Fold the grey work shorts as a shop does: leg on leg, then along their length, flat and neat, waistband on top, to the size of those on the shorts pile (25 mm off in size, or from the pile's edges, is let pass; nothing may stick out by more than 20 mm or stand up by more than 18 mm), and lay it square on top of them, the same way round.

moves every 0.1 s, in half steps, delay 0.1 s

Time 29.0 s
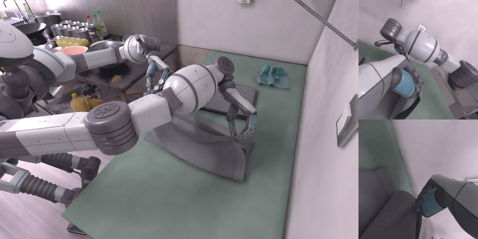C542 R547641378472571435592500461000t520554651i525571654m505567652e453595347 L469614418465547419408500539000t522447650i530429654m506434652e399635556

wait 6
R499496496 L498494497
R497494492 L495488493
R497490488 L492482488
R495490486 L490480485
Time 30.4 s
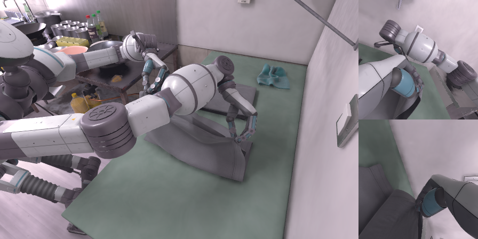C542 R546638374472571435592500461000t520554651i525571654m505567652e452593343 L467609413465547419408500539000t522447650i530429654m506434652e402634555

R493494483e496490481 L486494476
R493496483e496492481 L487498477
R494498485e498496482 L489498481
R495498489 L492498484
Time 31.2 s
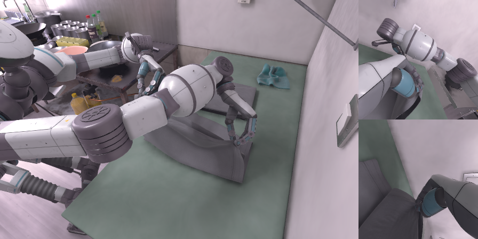C542 R544636369472571435592500461000t520554651i525571654m505567652e451589337 L463608407465547419408500539000t522447650i530429654m506434652e406633552

hold
hold
hold
hold
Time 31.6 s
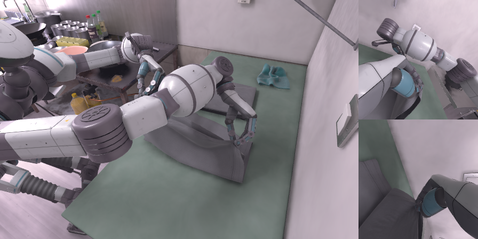C542 R544636369472571435592500461000t520554651i525571654m505567652e451589337 L463608407465547419408500539000t522447650i529429654m506434652e406633552

hold
hold
hold
hold
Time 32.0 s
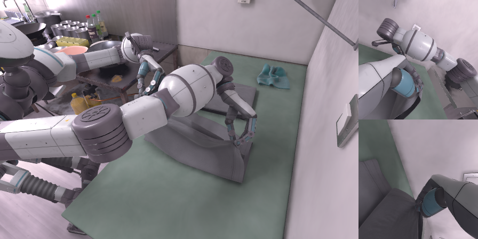C542 R544636369472571435592500461000t520554651i525571654m505567652e451589337 L463608407465547419408500539000t522447650i529429654m506434652e406633552

hold
hold
hold
hold
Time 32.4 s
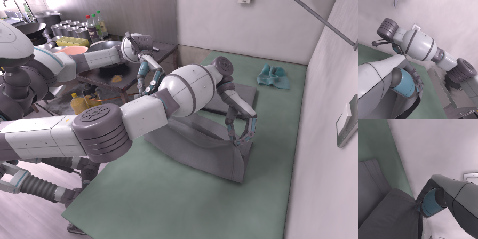C542 R544636369472571435592500461000t520554651i525571654m505567652e451589337 L463608407465547419408500539000t522447650i529429654m506434652e406633552

hold
hold
hold
hold
hold
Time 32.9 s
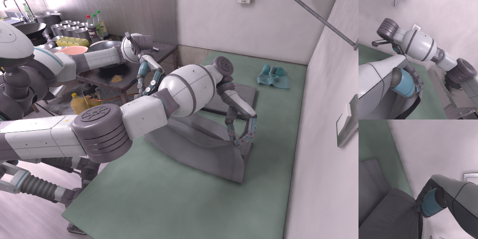C542 R544636369472571435592500461000t520554651i525571654m505567652e451589337 L463608407465547419408500539000t522447650i529429654m506434652e406633552

hold
hold
hold
hold
hold
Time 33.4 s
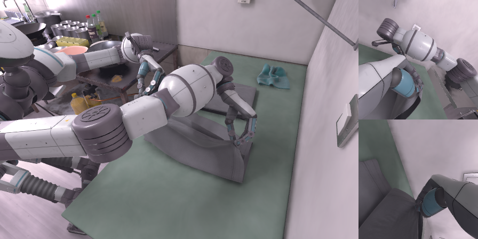C542 R544636369472571435592500461000t520554651i525571654m505567652e451589337 L463608407465547419408500539000t522447650i529429654m506434652e406633552

hold
hold
Le498492504
Le496476508
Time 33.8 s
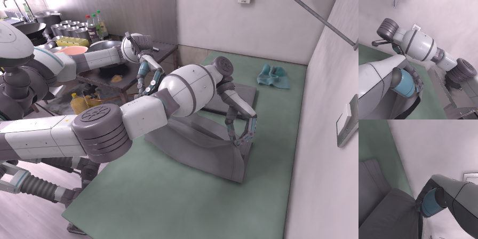C542 R544636369472571435592500461000t520554651i525571654m505567652e451589337 L463608407465547419408500539000t522447650i529429654m506434652e406633552

Le491462516
Le491454516
Le490454517
L500500500e490454514
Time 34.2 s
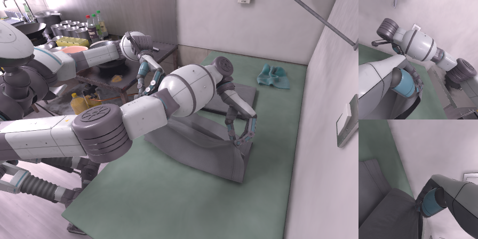C542 R544636369472571435592500461000t520554651i525571654m505567652e451589337 L463608407465547419408500539000t522447650i529429654m506434652e404624555

Le492454510
Le492456510
L498500501e489458512
Le490456510
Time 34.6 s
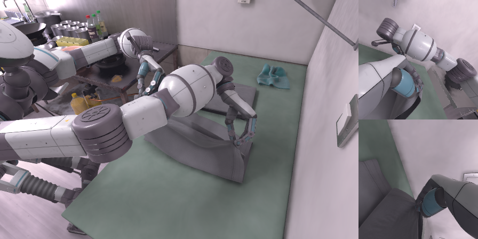C542 R544637369472571435592500461000t520554651i525571654m505567652e451589337 L463608407465547419408500539000t522447650i529429654m506434652e403618557

Le493458505
Le493460505
hold
hold
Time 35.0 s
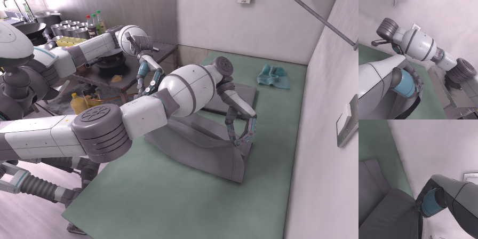C542 R544637369472571435592500461000t520554651i525571654m505567652e451589337 L463608407465547419408500539000t522447650i529429654m506434652e401610559

hold
hold
hold
hold
R501502502 L500508500
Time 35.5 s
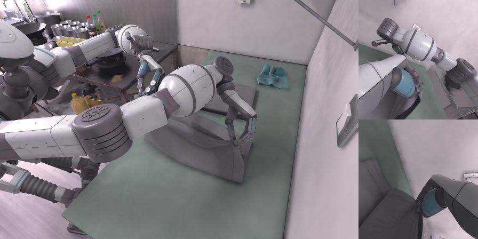C542 R544636369472571435592500461000t520554651i525571654m505567652e451589337 L463608407465547419408500539000t522447650i529429654m506434652e401608559

R503504505 L498514501
R504506509 L499520503e495502503
R504508509 L501522504e493502505
R505508511 L501522504
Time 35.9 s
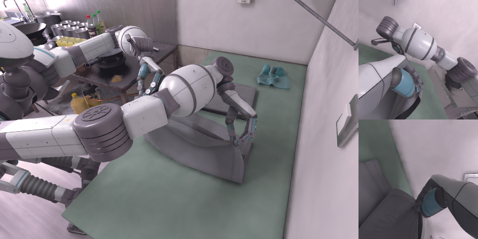C542 R545637370472571435592500460000t520554651i525571654m505567652e451590339 L463611407465547419408500539000t522447650i529429654m506434652e400609559

R505508511 L501524504
R505508514 L504524509
R506510515 L506524515498500501500
R508510516 L509524520
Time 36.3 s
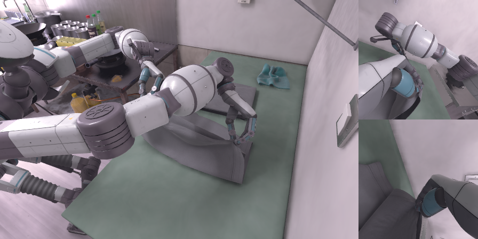C542 R546639372472571435592501460000t520554651i525571654m505567652e452591341 L463615408465547419408500539000t522447650i529429654m506434652e400611560

R508510516 L510524525
R507510517497500499500 L513524530498500501500
R508512519 L514524534
R508514519 L516526538497500499500
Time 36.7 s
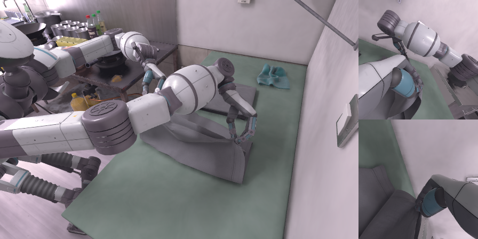C542 R547641376472570435592500460000t520554651i525571654m505567652e452592346 L465620413465546418408500539000t522447650i529429654m506434652e396614562

R508514519 L517526539497500499500
R508514519 L516528538
R509514520498500501500 L516530535497500502500e483512507
R509516520 L516532535e483512507
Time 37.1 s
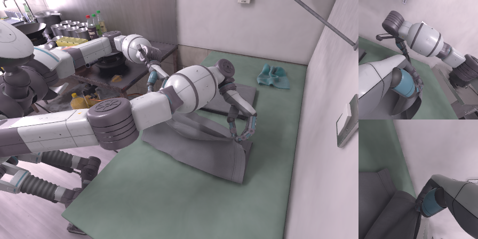C542 R549644380472570434592500460000t520554651i525571654m505567652e453595353 L469627421465544418408500539000t522447650i529429654m506434652e391619564

R508518519 L516532535497500502500e483514507
R508518519 L515534533
R508518519497498499500 L514534531497500502500
R509520520 L513536533
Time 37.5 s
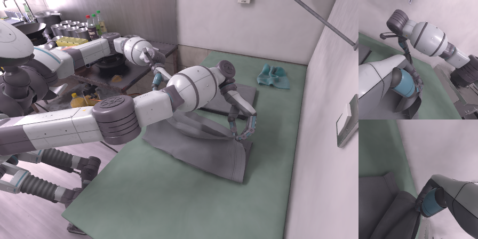C542 R551647384471569434592500460000t520554651i525571654m505567652e453597358 L472632428464542417408500539000t522447650i529429654m506434652e388621565

R507520522498500501500 L514536534497500502500
R508518519 L515534533496500501500
R508518519498500501500 L515536533
R507520517 L514534531498500501500
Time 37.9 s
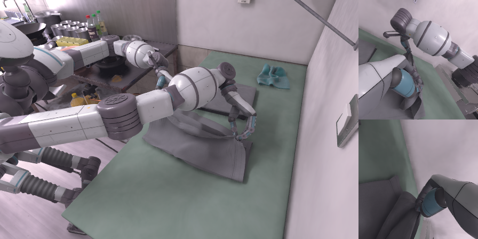C542 R552651388471568433592500460000t520554651i525571654m505567652e452601367 L475640435464540415408500539000t522447650i529429654m506434652e384626566

R507520517 L513534530497500502500
R506518515497500499500 L513532530
R506518515 L513532530e494508502
R506518515 L512530528498500501500e496506501
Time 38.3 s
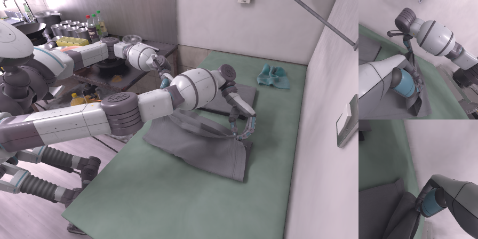C542 R554655391471568432592500460000t520554651i525571654m505567652e452604373 L478646441464538415408500539000t522447650i529429654m506434652e383629567

R507518514 L514530527e496508501
R506516513 L512528525498500501500e497508499
R505518514 L511528527498500501500
R506514513 L509526523
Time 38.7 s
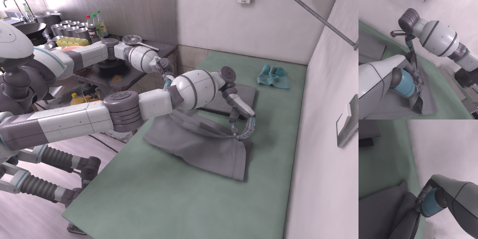C542 R555658394471567432592500460000t520554651i525571654m505567652e450608380 L480652446463537414408500539000t522447650i529429654m506434652e382630567

R506514513 L510524522498500501500
R504514509 L509522520
R506514508 L508520519
R505512507 L507518517
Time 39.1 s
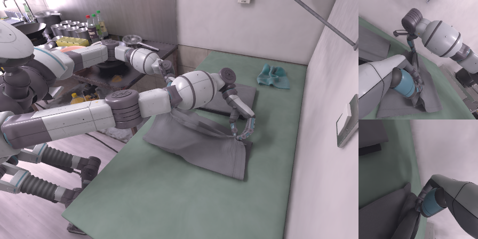C542 R556661397471567432592500460000t520554651i525571654m505567652e449611387 L482657451463535414408500539000t522447650i529429654m506434652e381632567

R504510509 L506516515498500501500
R504504509500498500500e481520557 L506514515
R500506507e480520552 L505512514
R498508501498500501500e486510526 L503506508
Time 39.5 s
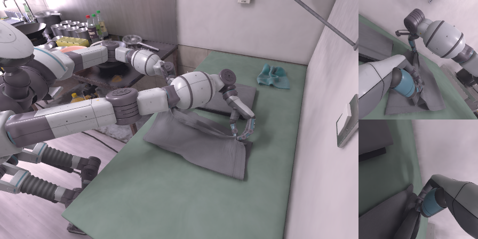C542 R557663399471568432592500461000t520554651i525571654m505567652e444616399 L484661454463534414408500539000t522447650i529429654m506434652e381634566

R499508496e495506511
L500500500500500500500
hold
hold
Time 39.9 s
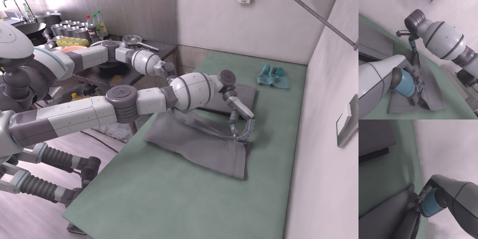C542 R557664398471567432592500460000t520554651i525571654m505567652e443616400 L484662455463534414408500539000t522447650i529429654m506434652e381634566

hold
hold
hold
R501500502502500499500 L501504504
R503502505505500497500e507500488 L504506509
